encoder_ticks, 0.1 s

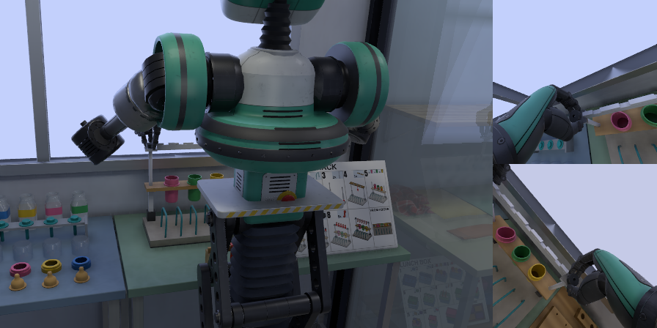R joints 51 35 -52 91 43 -69 25, 571 -127 290, 0 -1 -100, 95 31 -1, 19, tips 14 31 124, 24 65 125, 6 66 125, -10 40 59, -21 40 54. L joints 45 30 -44 94 21 -86 55, 569 171 289, 0 -1 -100, -95 -30 0, 19, tips 15 -31 124, 23 -63 125, 5 -67 126, -9 -40 58, -21 -39 53. Torso joints 440. Base. Camera -944 391 724, 89 -33 -31, -32 -94 6
2631,2444,1458,3085,2534,1266,2336,19,14,31,124,24,65,125,6,66,125,-10,40,59,-21,40,54,2559,2395,1542,3114,2284,1069,2679,19,15,-31,124,23,-63,125,5,-67,126,-9,-40,58,-21,-39,53,440,0,0,2048

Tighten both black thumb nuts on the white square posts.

2622,2418,1454,3106,2413,1188,2526,4,17,54,116,22,53,121,6,54,121,-10,41,57,-21,40,52,2550,2439,1555,3128,2380,1160,2522,4,18,-59,113,22,-50,121,5,-49,118,-10,-41,57,-21,-40,51,440,0,0,2048
